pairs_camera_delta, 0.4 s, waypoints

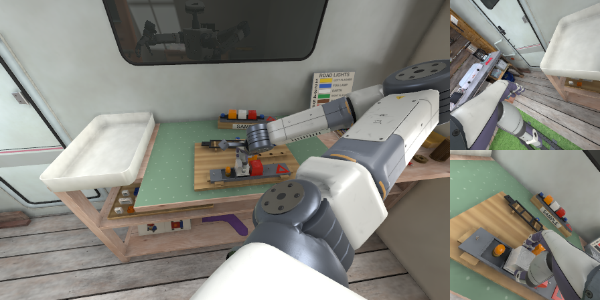R 68 58 693, 0 78 62, -14 -62 78, 42, tips 15 17 124, 24 74 125, 7 74 125, -10 43 56, -22 42 51. L -493 98 348, 0 78 63, 86 32 -40, 96, tips 15 12 123, 21 -106 124, 4 -106 125, -13 -107 122, -28 -104 102. Base. Head -59 39. Camera 552, 0 -78 -63

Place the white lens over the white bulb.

R: position x=+0 y=+3 z=+1 rotation rx=+0.0 ry=+0.3 rz=-0.4 grip=-15 thumb thumb_x=+1 thumb_y=+14 thumb_z=-2 index index_x=+0 index_y=-7 index_z=-2 middle middle_x=+0 middle_y=-7 middle_z=-1 ring ring_x=+0 ring_y=-1 ring_z=+0 little little_x=+1 little_y=-1 little_z=+1 | base forward=+0 left=+0 turn_left=+0.0
